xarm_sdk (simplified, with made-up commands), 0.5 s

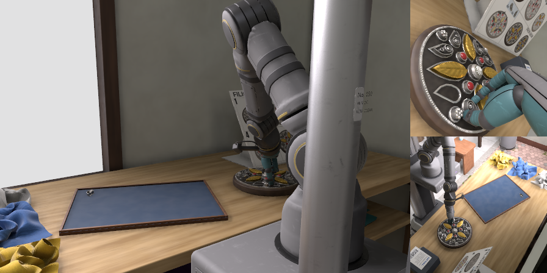R 414 -246 36, -11 -10 -99, 59 -81 2, 7, tips 13 24 104, 13 50 106, 6 37 59. Base. Camera -282 471 373, 80 -56 -21, -57 -82 0
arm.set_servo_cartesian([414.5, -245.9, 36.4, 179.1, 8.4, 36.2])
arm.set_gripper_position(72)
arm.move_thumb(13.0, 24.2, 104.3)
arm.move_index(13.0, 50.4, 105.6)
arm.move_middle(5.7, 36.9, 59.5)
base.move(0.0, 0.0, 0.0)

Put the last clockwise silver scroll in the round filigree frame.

arm.set_servo_cartesian([414.4, -245.8, 35.6, 179.1, 8.4, 36.2])
arm.set_gripper_position(143)
arm.move_thumb(12.7, 19.7, 104.4)
arm.move_index(12.1, 55.3, 105.7)
arm.move_middle(5.6, 36.8, 59.8)
base.move(0.2, -0.1, 0.0)
